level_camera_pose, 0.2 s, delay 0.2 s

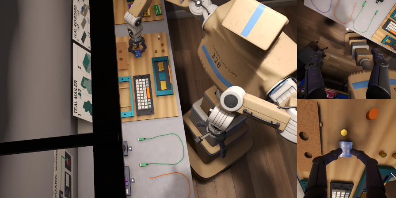R -119 1602 1058, 0 100 1, 98 -1 21, 19, tips 0 -19 145, 0 17 145. L 201 1160 362, 0 100 0, -56 0 83, 126, tips 0 75 146, 0 -74 147. Base. Camera 1633, -3 91 42, 100 3 0
R470901515500600501598499521019t500500500i500500500 L550790340500600500444500583126t500500500i500500500 B500500500

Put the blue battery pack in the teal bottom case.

R472889513501600501598499521004t500511496i500481492
